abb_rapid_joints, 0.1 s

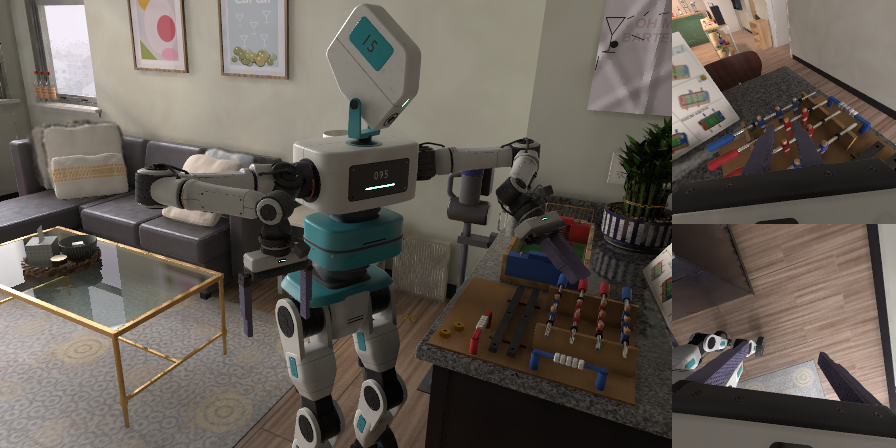R joints 51 99 -48 133 -83 89 -144, 287 -389 78, 0 0 -100, 0 -100 0, 128. L joints 102 57 -106 121 -141 65 80, 593 243 150, 81 3 -59, 2 -100 -1, 34. Torso joints 384. Base. Camera 1158 -855 655, -77 54 -34, 57 82 2
T_ROB_R: MoveAbsJ [50.8,98.8,-47.5,132.8,-83.5,88.8,-144.0], vmax, fine, tool0;
T_ROB_R: g_MoveTo 128.0;
T_ROB_L: MoveAbsJ [102.3,57.3,-105.7,121.1,-140.7,64.8,80.2], vmax, fine, tool0;
T_ROB_L: g_MoveTo 34.3;
Set_torso [384.5];
Set_base [0.0,0.0,0.0];

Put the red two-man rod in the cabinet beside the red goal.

T_ROB_L: MoveAbsJ [102.3,61.4,-105.8,119.1,-137.2,52.8,69.1], vmax, fine, tool0;
T_ROB_L: g_MoveTo 30.4;
Set_base [-0.3,0.0,0.0];
